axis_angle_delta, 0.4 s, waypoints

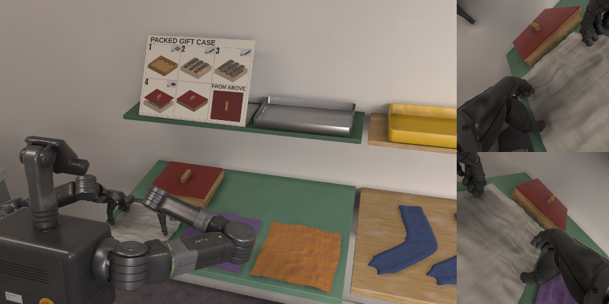R 492 -106 785, 1 0 -100, 99 11 1, 66, tips 15 6 124, 21 87 125, 4 88 125, -12 88 122, -27 90 109. L 492 99 785, 1 0 -100, -99 10 -1, 66, tips 15 -6 124, 21 -87 125, 4 -87 125, -12 -88 122, -27 -88 110. Base. Camera -593 -733 1788, 81 29 -50, 31 -95 -5

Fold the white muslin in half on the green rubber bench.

right position: -0.1 0.0 -0.4; gripper: 6.6; thumb: 0.0 0.0 0.0; index: 0.0 0.0 0.0; middle: 0.0 0.0 0.0; ring: 0.0 0.0 0.0; little: 0.0 0.0 0.0
left position: -0.1 -0.1 -0.4; rotation: -0.07 0.06 1.00 0.3; gripper: 6.6; thumb: 0.0 -0.1 0.0; index: 0.0 0.1 0.0; middle: 0.0 0.0 0.0; ring: 0.0 0.0 0.0; little: -0.1 -0.3 -0.1
base: 0.0 0.0 0.0
